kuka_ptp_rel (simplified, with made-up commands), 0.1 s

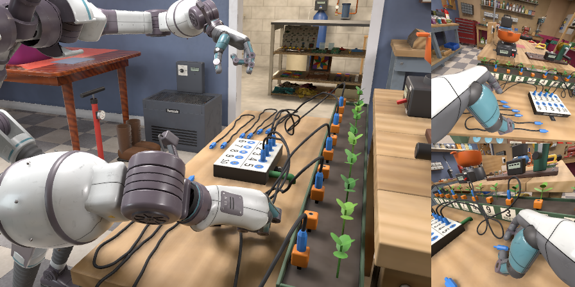R joints 82 37 -25 70 86 -70 2, 905 -278 9, -17 62 -76, 96 28 1, 16, tips 24 32 134, 26 83 135, 9 54 93. L joints 93 82 -52 126 69 -48 80, 692 287 192, 18 -62 -76, -96 -28 0, 50, tips 21 -9 153, 21 -106 154, 8 -54 93. Torso joints 283. Base. Camera 1084 -857 409, -35 86 -37, 93 37 0

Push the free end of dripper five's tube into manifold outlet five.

R: PTP_REL {A1 -0.16, A2 -0.14, A3 -0.01, A4 -0.20, A5 -0.06, A6 0.17, A7 -0.26}
R: GRIP(16.4)
L: PTP_REL {A1 -0.02, A2 0.02, A3 -0.01, A4 -0.03, A5 0.04, A6 0.05, A7 -0.04}
L: GRIP(49.8)
